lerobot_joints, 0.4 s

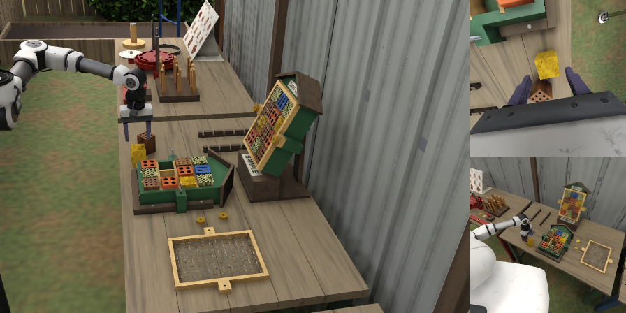R joints -61 98 95 112 84 82 59, 699 43 876, 0 0 -100, -95 32 0, 67. Torso joints 618. Base. Camera 37 -1408 1730, 53 68 -51, 81 -58 6
{"j1.pos": -61.1, "j2.pos": 98.2, "j3.pos": 95.4, "j4.pos": 111.9, "j5.pos": 84.1, "j6.pos": 81.7, "j7.pos": 58.5, "grip.pos": 61, "t1.pos": 617.8, "forward.pos": 0.0, "left.pos": 0.0, "turn_left.pos": 0.0}

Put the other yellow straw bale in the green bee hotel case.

{"j1.pos": -60.9, "j2.pos": 97.1, "j3.pos": 97.3, "j4.pos": 112.1, "j5.pos": 85.9, "j6.pos": 80.5, "j7.pos": 58.1, "grip.pos": 61, "t1.pos": 617.7, "forward.pos": 0.1, "left.pos": 0.0, "turn_left.pos": 0.0}
